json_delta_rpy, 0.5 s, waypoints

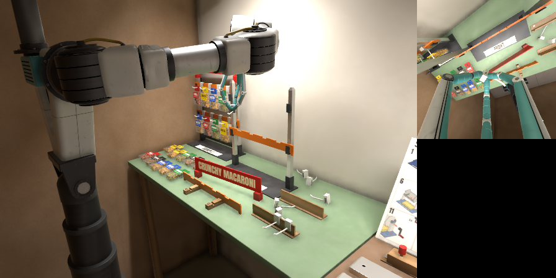R 609 -3 308, -4 17 -98, -87 -49 -5, 7, tips 0 -17 200, 5 4 199, -5 4 200. Base. Camera -171 -850 572, 58 75 -32, 78 -63 -6

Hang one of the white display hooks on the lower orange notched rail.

{"arm": {"position": {"x": 66.9, "y": 48.7, "z": -67.0}, "rotation": {"roll": 3.3, "pitch": 5.2, "yaw": -30.8}, "grip": 0.00, "thumb": {"thumb_x": 0.0, "thumb_y": 8.6, "thumb_z": -1.7}, "index": {"index_x": -2.8, "index_y": -5.7, "index_z": -1.9}, "middle": {"middle_x": 2.5, "middle_y": -4.8, "middle_z": -1.6}}}
